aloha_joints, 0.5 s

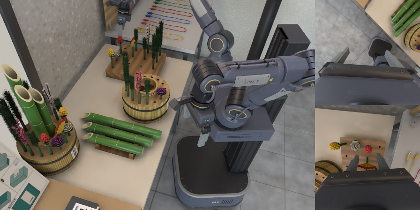R joints 34 40 21 63 -33 65 -1, 573 -468 235, 16 -3 -99, -17 -99 0, 53. L joints -23 -15 -31 95 -28 92 5, 296 402 433, 3 1 -100, 26 -97 0, 110. Torso joints 526. Base. Camera 465 936 1142, -6 -67 -74, -100 5 3
[-0.407, -0.259, -0.547, 1.660, -0.485, 1.612, 0.081, 1.00, 0.597, 0.700, 0.364, 1.096, -0.582, 1.142, -0.017, 0.48, 0.526, 0.000, 0.000, 0.000]

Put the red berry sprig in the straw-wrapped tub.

[-0.407, -0.259, -0.547, 1.660, -0.485, 1.613, 0.081, 1.00, 0.608, 0.727, 0.358, 1.088, -0.584, 1.107, -0.028, 0.48, 0.526, 0.000, 0.000, 0.000]
